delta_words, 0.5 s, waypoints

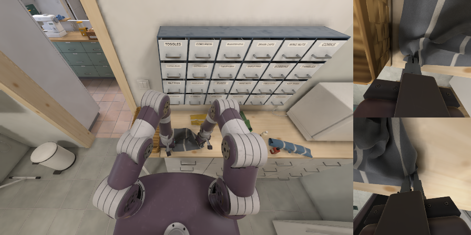R 182 817 390, 1 100 0, 89 0 45, 11. L -61 803 347, 0 100 0, 100 0 -2, 2. Base. Head 0 52. Camera 830, 0 78 62, 100 0 0

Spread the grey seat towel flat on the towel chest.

R left 6 down 3 near 3 tipaway 0 close 9 L right 0 open 1 B500500500
